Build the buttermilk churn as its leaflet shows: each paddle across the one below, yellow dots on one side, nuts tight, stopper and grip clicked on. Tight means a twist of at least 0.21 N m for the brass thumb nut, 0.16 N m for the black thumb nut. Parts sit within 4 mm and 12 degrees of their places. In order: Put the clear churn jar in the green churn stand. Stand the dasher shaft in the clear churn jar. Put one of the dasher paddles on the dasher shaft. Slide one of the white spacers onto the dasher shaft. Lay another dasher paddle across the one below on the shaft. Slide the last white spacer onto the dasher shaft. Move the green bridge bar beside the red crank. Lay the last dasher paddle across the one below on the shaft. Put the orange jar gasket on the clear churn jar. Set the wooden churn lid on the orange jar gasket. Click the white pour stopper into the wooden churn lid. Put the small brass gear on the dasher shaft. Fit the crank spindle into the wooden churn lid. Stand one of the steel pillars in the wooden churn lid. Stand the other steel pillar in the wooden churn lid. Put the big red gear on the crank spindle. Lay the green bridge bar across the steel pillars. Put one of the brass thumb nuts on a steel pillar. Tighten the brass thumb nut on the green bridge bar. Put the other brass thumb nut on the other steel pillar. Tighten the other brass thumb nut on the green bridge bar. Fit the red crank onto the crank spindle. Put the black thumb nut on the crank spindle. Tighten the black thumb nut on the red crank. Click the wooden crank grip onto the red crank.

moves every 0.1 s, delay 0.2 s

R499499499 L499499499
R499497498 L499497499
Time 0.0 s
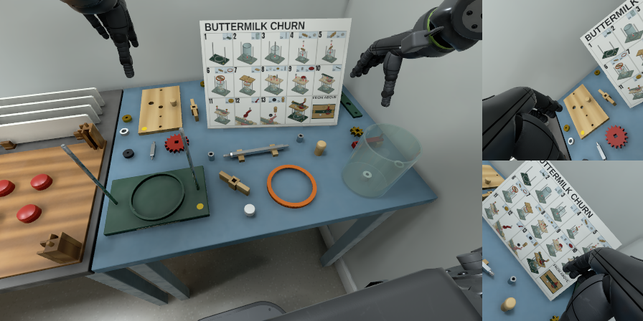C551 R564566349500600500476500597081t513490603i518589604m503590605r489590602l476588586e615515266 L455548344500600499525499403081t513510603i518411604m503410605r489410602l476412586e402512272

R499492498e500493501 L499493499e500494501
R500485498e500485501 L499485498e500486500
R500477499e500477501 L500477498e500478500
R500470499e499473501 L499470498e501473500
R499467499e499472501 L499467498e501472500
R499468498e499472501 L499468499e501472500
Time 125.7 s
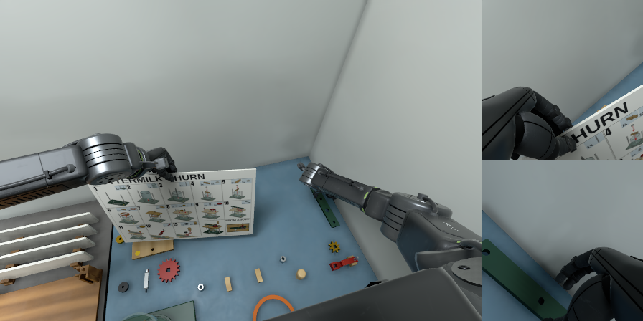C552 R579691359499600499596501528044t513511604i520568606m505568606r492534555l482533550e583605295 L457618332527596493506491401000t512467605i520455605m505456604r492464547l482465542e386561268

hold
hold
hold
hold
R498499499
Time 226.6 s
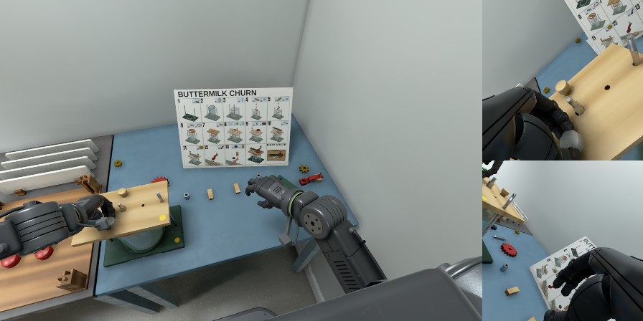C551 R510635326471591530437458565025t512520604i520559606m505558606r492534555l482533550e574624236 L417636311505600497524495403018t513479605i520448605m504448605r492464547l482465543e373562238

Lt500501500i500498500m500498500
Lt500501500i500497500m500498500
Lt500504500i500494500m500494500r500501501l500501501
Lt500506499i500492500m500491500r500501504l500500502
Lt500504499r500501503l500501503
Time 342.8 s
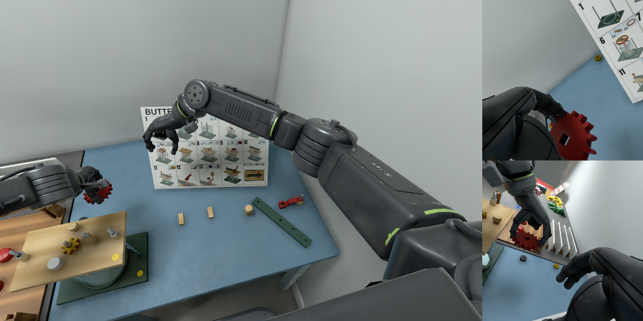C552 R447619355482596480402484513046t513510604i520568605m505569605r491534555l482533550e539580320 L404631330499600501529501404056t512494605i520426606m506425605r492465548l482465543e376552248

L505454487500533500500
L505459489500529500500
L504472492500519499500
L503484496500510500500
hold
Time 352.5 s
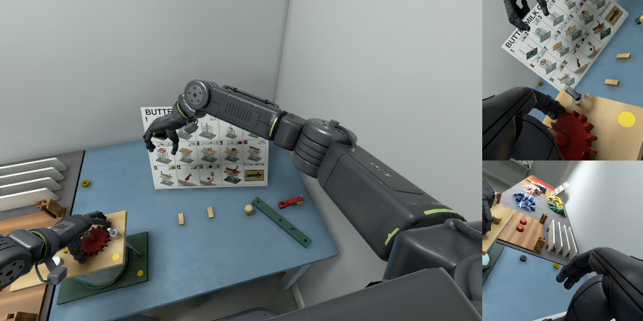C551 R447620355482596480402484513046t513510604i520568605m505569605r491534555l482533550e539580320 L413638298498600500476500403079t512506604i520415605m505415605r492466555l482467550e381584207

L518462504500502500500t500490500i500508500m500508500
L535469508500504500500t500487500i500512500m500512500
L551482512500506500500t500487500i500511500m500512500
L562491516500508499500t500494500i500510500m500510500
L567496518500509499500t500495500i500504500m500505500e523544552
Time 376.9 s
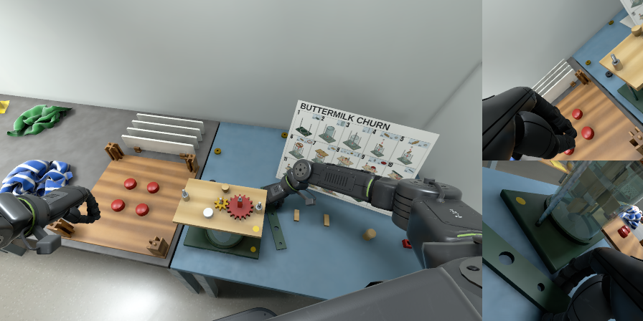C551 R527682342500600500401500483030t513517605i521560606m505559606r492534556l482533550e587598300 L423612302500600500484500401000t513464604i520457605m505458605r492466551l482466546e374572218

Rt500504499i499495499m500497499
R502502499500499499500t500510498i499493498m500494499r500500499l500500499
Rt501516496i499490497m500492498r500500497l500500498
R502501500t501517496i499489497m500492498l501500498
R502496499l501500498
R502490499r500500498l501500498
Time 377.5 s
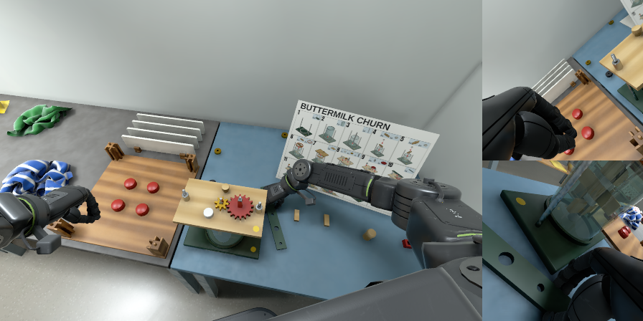C551 R527682342500600500402500482027t513519604i520559606m505559605r492534553l482533548e587598300 L423612302500600500484500401000t513464604i520457606m505458605r492466551l482466546e374572218

R501481499r500500498l500500498e511487504
R500475500r500500498l500500498
R500479499
R500487499t502517496r500500498l500500498
hold
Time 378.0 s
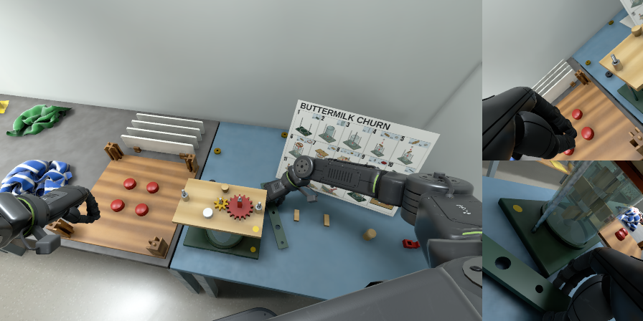C551 R527676342500600500402500482027t512518605i521558606m505558605r492534551l483533546e590593301 L423612302500600500484500401000t513464604i520457606m505458605r492466551l482466546e374572218

hold
Rr500501498l500501499
hold
Re499505497
Re498512491
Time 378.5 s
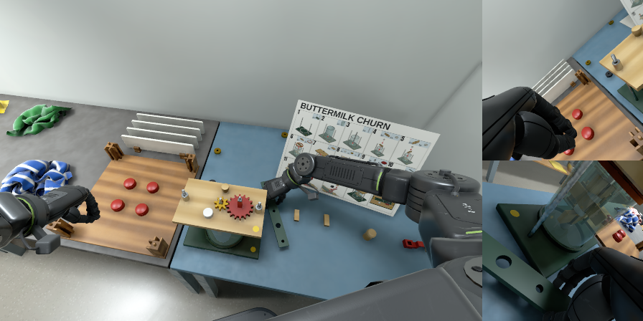C551 R527675342500600500402500482027t513518605i521558606m505558605r492534548l482533544e591593301 L423612302500600500484500401000t513464604i520457605m505458605r492466551l482466546e374572218

R500499499r499501499l500501499e497519486
Re495523482
Re493525481
Re490525480
Re488525480
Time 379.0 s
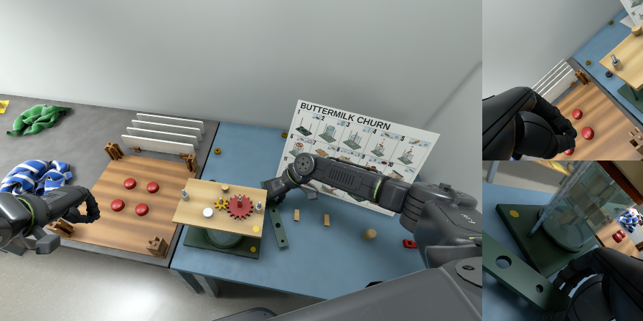C551 R527674342500600500402500482027t513518605i521558606m505558605r491535547l482535543e590598297 L423612302500600500484500401000t513464604i520457606m505458605r492466551l482466546e374572218

Re487522482
hold
hold
hold
hold
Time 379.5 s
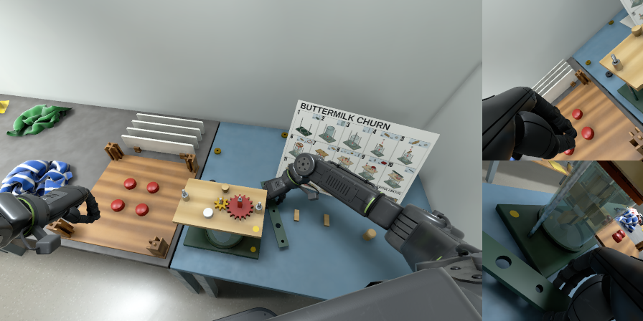C551 R527675342500600500402500482027t513518605i521558606m505558605r491535547l482535543e586608289 L423612302500600500484500401000t513464604i520457606m505458605r492466551l482466546e374572218

R518487510492506502500
R535476521483511503500t503517496m499492497r500501500
R548465529476516504500e505474528
R548462530474516505500e502467535
R537457527477511504500e500463537
R520452521482504504500e499458538
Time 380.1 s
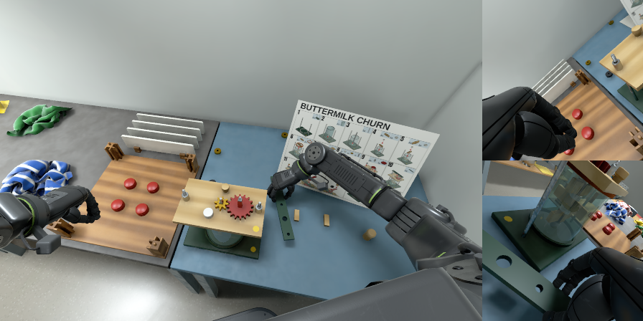C551 R535669347497599485400496492027t514518605i521558606m505558605r491536547l482535543e587604293 L423612302500600500484500401000t513464604i520457605m505458605r492466551l482466546e374572218

R498447513491491503500e499453536
R481445505500480502500e498449534
R467444499506473502500e494450531
R459445494508471502500e489452529
R454446492508471502500e483453527
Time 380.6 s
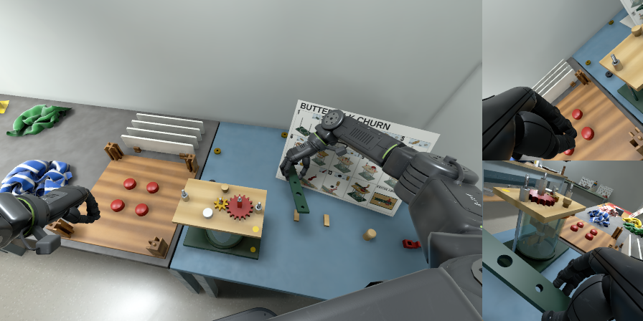C551 R540647354493593465401489490027t514518605i521558606m505558605r491536547l482535543e587582310 L423612302500600500484500401000t513464604i520457606m505458605r492466551l482466546e374572218

R453447490508471502500t500517496m500494498e477451527
R451450486508470502500e472454524
R449455480508469502500e467457522
R446462472508468503500e464464519
R445469466507467503500e461469516
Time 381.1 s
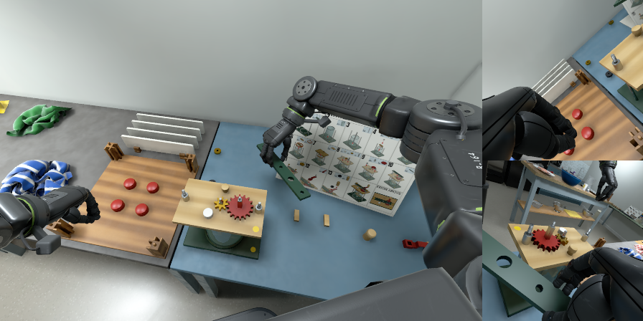C551 R522626351503597476414490450027t513518605i521558606m505558605r491536547l482535543e579563320 L423612302500600500484500401000t513464604i520457606m505458605r492466551l482466546e374572218

R445477461506467503500e457470514
R446483457506468503500e454473511
R447487455506468503500e451474508
R449490454506469503500e448481506
R454496458505472502500e450489503
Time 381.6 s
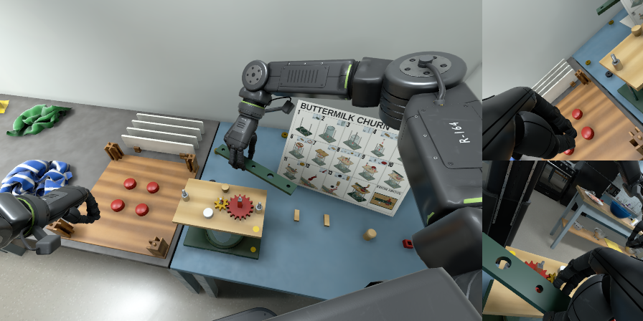C551 R499615338508599489447495415027t513518605i521558606m505558605r491536547l482535543e562550326 L423612302500600500484500401000t513464604i520457606m505458605r492466551l482466546e374572218

R462503465504477502500e457499501
R476513477503485502500e471507500
R489521488e483512500
R498518496
hold
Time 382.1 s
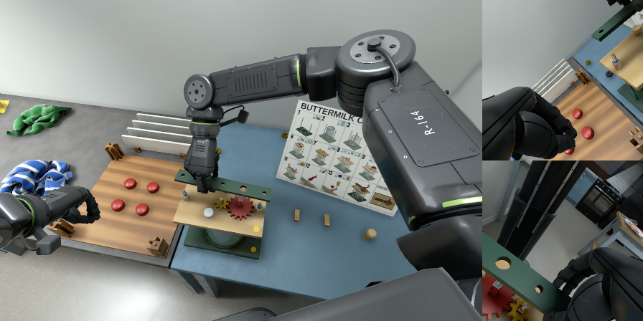C551 R483615324508600498478500402027t513518605i521558606m505558605r491536547l482535543e548547327 L423612302500600500484500401000t513464604i520457606m505458605r492466551l482466546e375572218

hold
hold
hold
R501503499500500498500
R501507500500499496500
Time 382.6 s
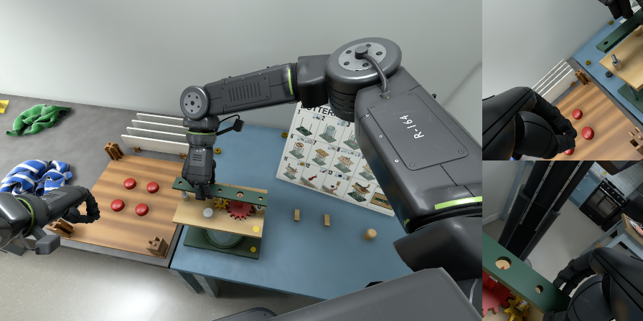C551 R482619323507600499480500402027t513518605i521558606m505558605r491536547l482535543e546549327 L423612302500600500484500401000t513464604i520457605m505458605r492466551l482466546e374572218

R501509500
R501507500
R501507499
R502509499
R502511499
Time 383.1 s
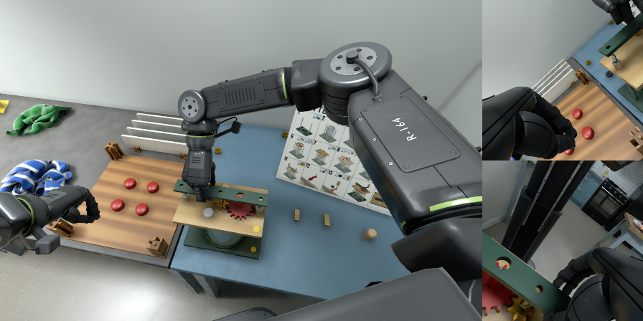C551 R482622324511599498481500402027t513518605i521558606m505558605r491536547l482535543e544551326 L423612302500600500484500401000t513464604i520457606m505458605r492466551l482466546e375572218

R501511499
R501507499
R501503499
hold
hold
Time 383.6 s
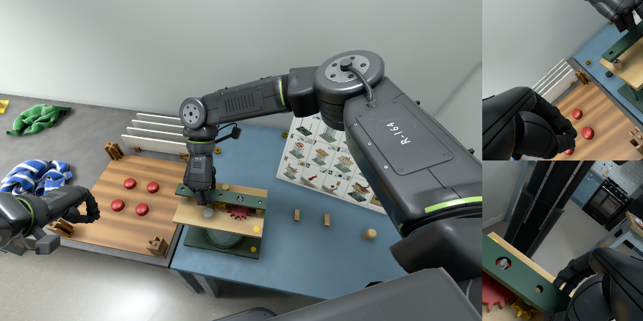C551 R482626324511599499481501402027t513518605i521558606m505558605r491536547l482535543e543554326 L423612302500600500484500401000t513464604i520457606m505458605r492466551l482466546e375572218

hold
hold
hold
R502499500
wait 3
R501501499
R501504499
R501506499
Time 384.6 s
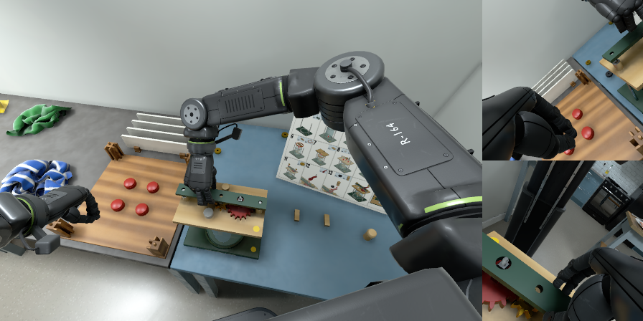C551 R482627324510599499481501402027t513518605i521558606m505558605r491536547l482535543e543554326 L423612302500600500484500401000t513464604i520457606m505458605r492466551l482466546e375572218

R501506499
R502506499
R502506499
hold
Rt503517496
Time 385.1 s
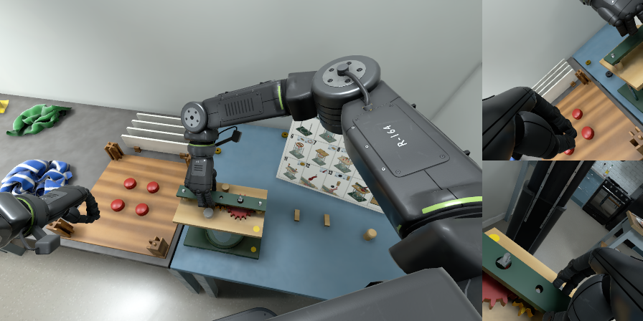C551 R482629324510599498481500402027t513518605i521558606m505558605r491536547l482535543e543556326 L423612302500600500484500401000t513464604i520457606m505458605r492466551l482466546e375572218

hold
R501499499
hold
R501499499500500499500
hold
hold
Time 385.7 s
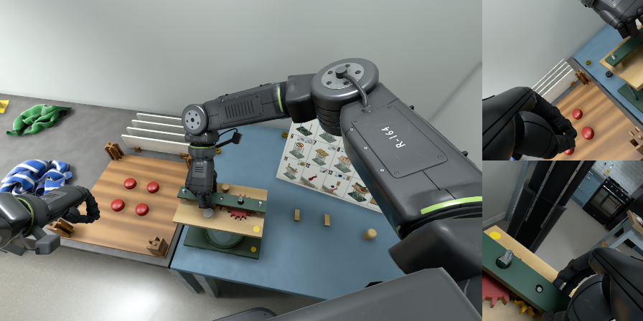C551 R482630324511599499481501402027t513518605i521558606m505558605r491536547l482535543e543557326 L423612302500600500484500401000t513464604i520457606m505458605r492466551l482466546e375572218

hold
R501501499e496500500
R501503499e497499499
R501503499500499500500
hold
hold
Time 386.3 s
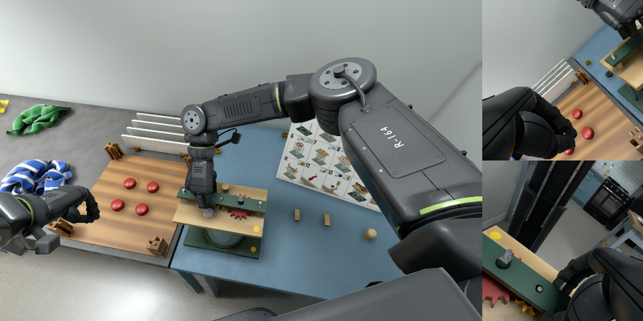C551 R482631324511599498481501402027t513518605i521558606m505558605r491536547l482535543e542556326 L423612302500600500484500401000t513464604i520457606m505458605r492466551l482466546e375572218

hold
R502501499500500499500
Rt500517496i498490497m500494499
hold
R501501500500500499500
R501501500500499499500
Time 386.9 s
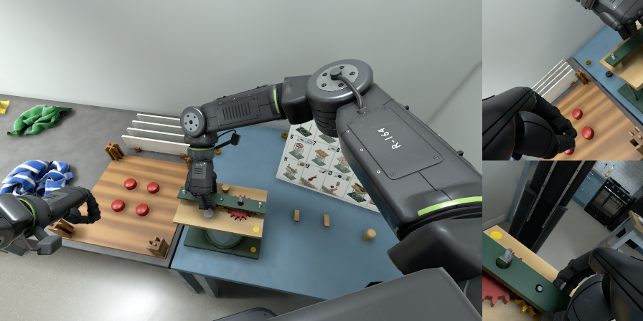C551 R482632324512599499482501402027t513518605i520558606m505558605r491536547l482535543e541557326 L423613302500600500484500401000t513464604i520457605m505458605r492466551l482466546e375572218

hold
R501501499
R501501499500500500500
R501501498500501500500
hold
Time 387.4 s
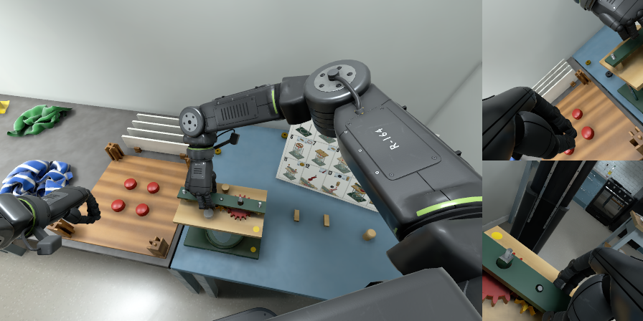C551 R482632324513599499483501402027t513518605i520558606m505558605r491536547l482535543e540557326 L423613302500600500484500401000t513464604i520457606m505458605r492466551l482466546e375572218

R502501498
R503499499
R503499499500499500500
R502499500
hold
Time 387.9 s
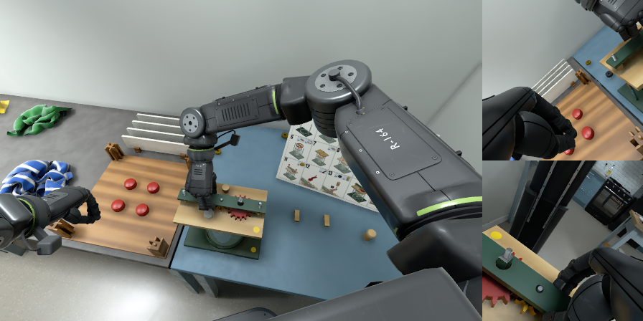C551 R482632324513599499482501402027t512518605i520558606m505558605r491536547l482535543e541557326 L423613302500600500484500401000t513464604i520457605m505458605r492466551l482466546e375572218

R501499501
R501499500
R501499499
R501500498
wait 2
R501500499
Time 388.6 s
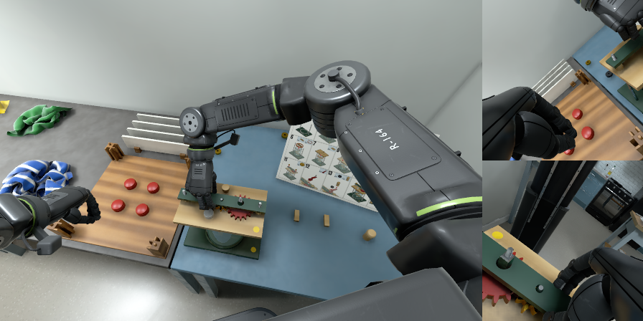C551 R482632324513599498483501402027t513518605i520558606m505558605r491536547l482535543e540557326 L423613302500600500484500401000t513464604i520457606m505458605r492466551l482466546e375572218

R501501499t501513497i499492498m500495498
R501501499500501500500t500504499i500497499m500498499
Rt500499500i500501500m500501500
Rt500499500i500502500m500502500
Rt500499500i500502500m500502500
Rt500498500i500503500m500503500
Rt500495500i500507500m500505500r500499501l500500501
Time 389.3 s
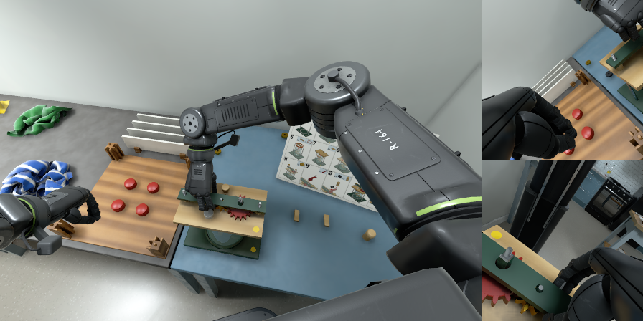C551 R482632324513599498482501402031t513516605i520559606m505560605r491536547l482535543e540558326 L423613302500600500484500401000t513464604i520457606m505458605r492466551l482466546e375572218

R502499499m500506500r500500503l501498502
Rt500498500r500499504l500499504
Rl500499503
Rr500498503
Rr500499504l500500503
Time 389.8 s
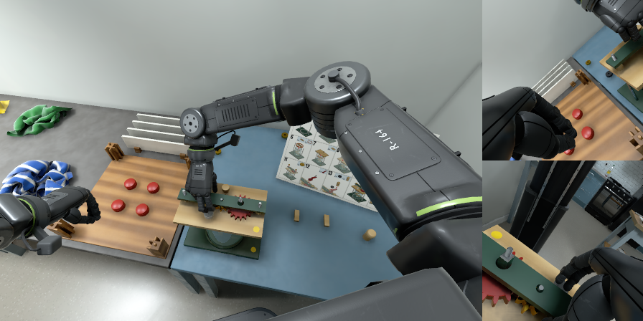C551 R482632324513599498482501402042t513512605i520566606m505566605r492535550l482533545e540558326 L423613302500600500484500401000t513464604i520457606m505458605r492466551l482466546e375572218

Rr500499504
R501489499r500500502
R501470499r500500501
R502454499l501500501e506469501 Le500503501
R504450499e506460500
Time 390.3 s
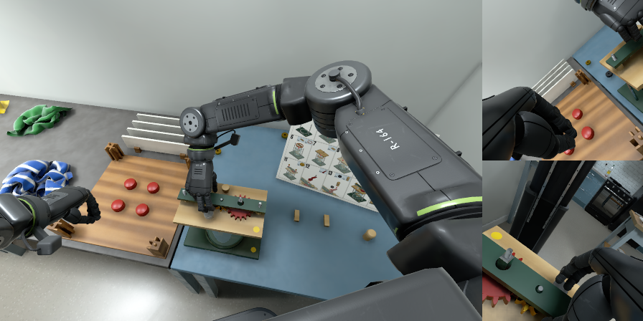C551 R482631324513599498482501402042t513512605i520567606m505566605r492534555l482533549e541557326 L423613302500600500484500401000t513464604i520457606m505458605r492466551l482466546e375572218

R508456498500505502500e514464500
R514466498499515504500
R520475498499525507500
R525480498499531509500
R528483498499533509500
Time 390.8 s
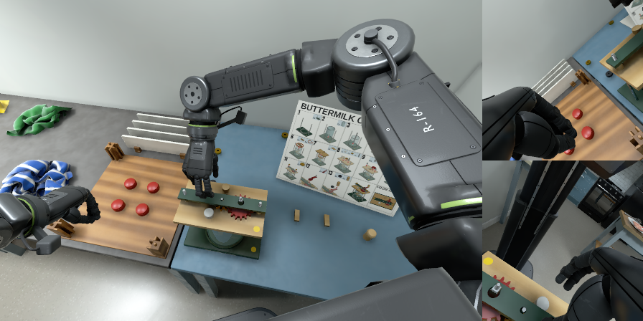C551 R486612324509600497469500405042t513512605i520567606m505566605r492534555l482533550e552542326 L423612302501600500484500401000t513464604i520457606m505458605r492466551l482466546e375572218

R528484497499533509500
R528486496498533509500
R527488496499533509500e563497477
R527491497499533509500e560496473
R527493497499533509500e557501470
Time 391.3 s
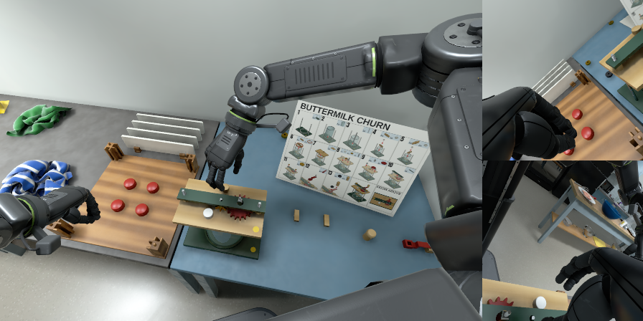C551 R495606323495600496432494427042t513512605i520567606m505566605r492534555l482533550e574540322 L423612302500600500484500401000t513464604i520457606m505458605r492466551l482466546e374572218

R528496497499533509500
R527499496499533509500
R527502496499533509500e550516461
R526506495499533509500e546522459
R526511496499533509500e542525458
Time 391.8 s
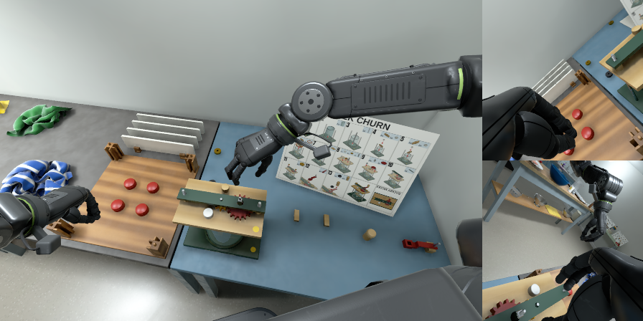C551 R506604322480598502406481472042t513512605i520567606m505566605r492534555l482533550e602542306 L423612302500600500484500401000t513464604i520457606m505458605r492466551l482466546e374572218

R526516495500533509500e537526457
R525519495500532509500e531526458 Le500500501
R523523495500530509500e525526461 Le500501501
R522524496499528508500e519524465 Le500500501
R521526496499527507500
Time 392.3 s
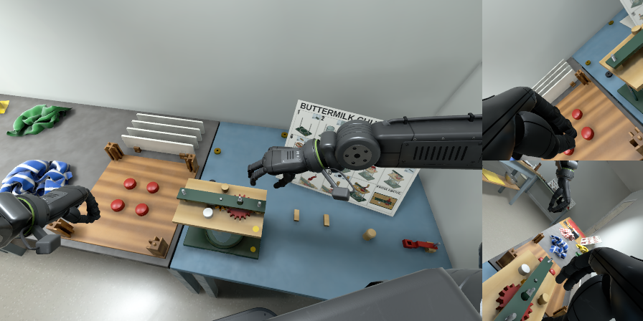C551 R516611321471595513407469517042t513512605i520567606m505566605r492534555l482533550e617552288 L422612302500600500484500401000t513464604i520457606m505458605r492466551l482466546e374572218

R520527496500526506500
R519527496500525507500
R519527497501525507500
R516522497501522507500
R510514498501515505500
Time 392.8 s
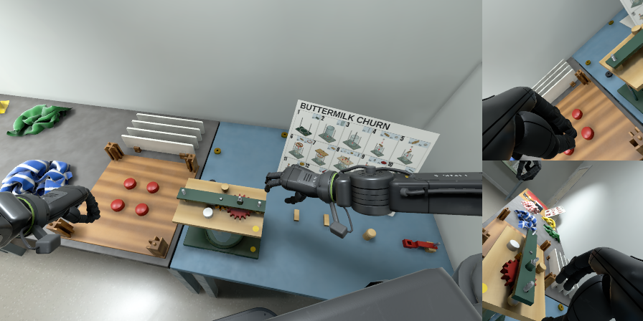C551 R525622320469592523423461550042t513512605i520567606m505566605r492534555l482533550e621559279 L422612302500600500484500401000t513464604i520457606m505458605r492466551l482466546e374572218

hold
hold
hold
hold
hold
hold
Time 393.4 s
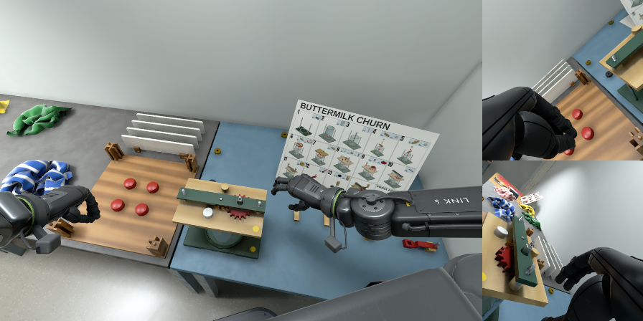C551 R527626320468591528432458560042t513512605i520567606m505566605r492534555l482533550e621560278 L422612302500600500484500401000t513464604i520457606m505458605r492466551l482466546e374572218

R499499498
hold
hold
R500500499
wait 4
Re501503495
hold
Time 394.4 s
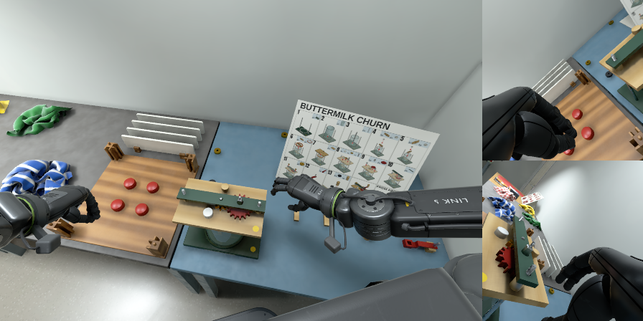C551 R527626320468591528432458560042t513512605i520567606m505566605r492534555l482533550e621561278 L422612302500600500484500401000t513464604i520457606m505458605r492466551l482466546e374572218

Re502506493
hold
Re502507493
hold
Re502509491
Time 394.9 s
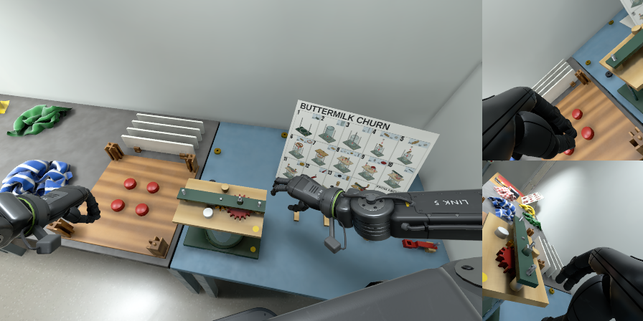C551 R527626320468591528432458560042t513512605i520567606m505566605r492534555l482533550e622562276 L422612302500600500484500401000t513464604i520457606m505458605r492466551l482466546e374572218

Re502509491
Re502512488
Re501513487
Re501516484
Re501519481
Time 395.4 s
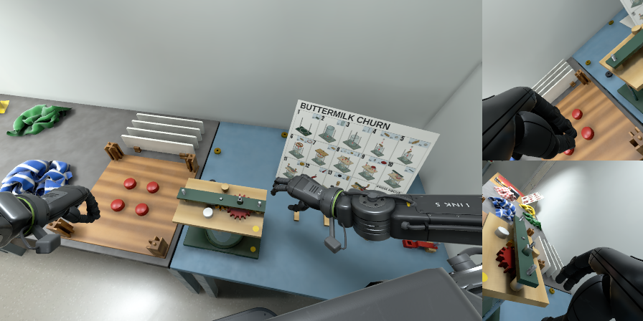C551 R527626320468591528432458559042t513512605i520567606m505566605r492534555l482533550e622566272 L422612302500600500484500401000t513464604i520457606m505458605r492466551l482466546e374572218

Re500522478
Re499525475
Re497527474
Re495528473
Re493529473
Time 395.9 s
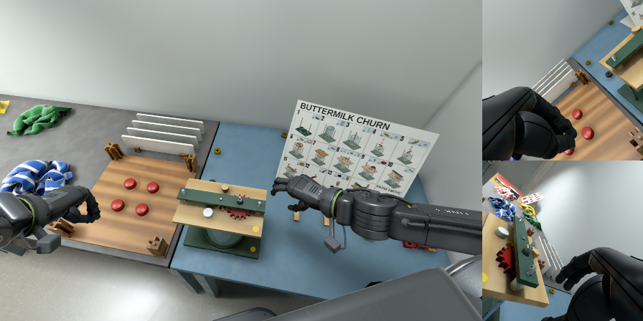C551 R527626320468591528432458560042t513512605i520567606m505566605r492534555l482533550e622576263 L422612302500600500484500401000t513464604i520457606m505458605r492466551l482466546e374572218

Re492525477
hold
hold
hold
hold
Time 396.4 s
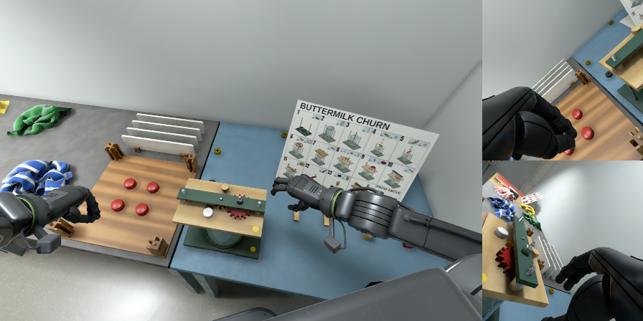C551 R527626320468591528432458560042t513512605i520567606m505566605r492534555l482533550e620584256 L422612302500600500484500401000t513464604i520457606m505458605r492466551l482466546e374572219

Re499503498
Re495512490
Re489523480
Re483532472
Re476538468
